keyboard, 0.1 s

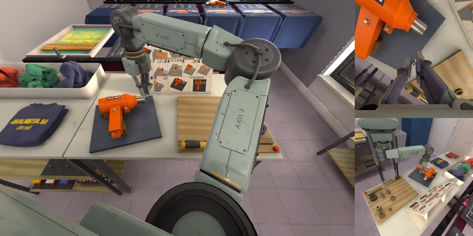R -141 376 464, 2 100 -4, 66 2 75, 8. Base. Head 20 50. Camera 536, 0 77 64, 100 0 0

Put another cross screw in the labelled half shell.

> a28 w9 x1
